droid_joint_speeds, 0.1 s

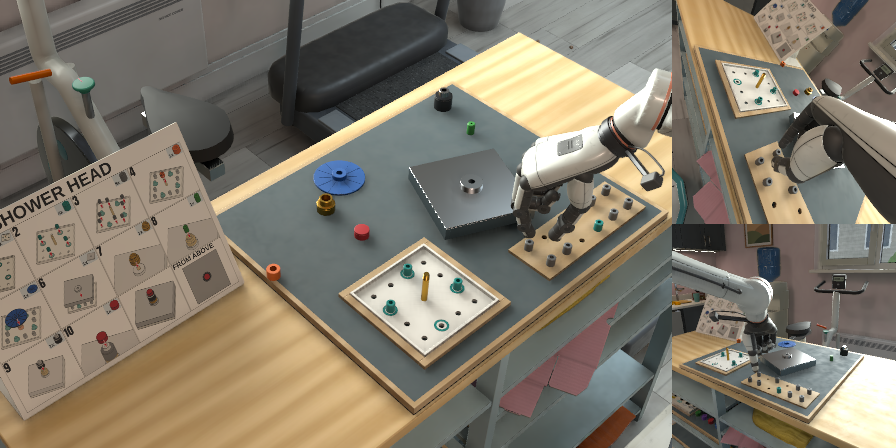R joints 25 -13 125 23 66 -101, 477 -47 938, 1 0 -100, 78 63 1, 7, tips 21 46 176, 22 87 178, 9 62 105, -14 57 94, -30 55 84. Torso joints 373. Base. Camera -118 938 2008, 54 -48 -69, -67 -74 0

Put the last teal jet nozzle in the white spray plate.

[0.61, 0.29, -0.24, -0.15, 0.55, -0.86, 0.95, 0.000, 0.000, 0.000, 0.000, 0.000, 0.000, 0.000, 0.000, 0.000, 0.000, 0.000, 0.000, 0.000, 0.000, 0.000, 0.000, 0.000, 0.000, 0.00]
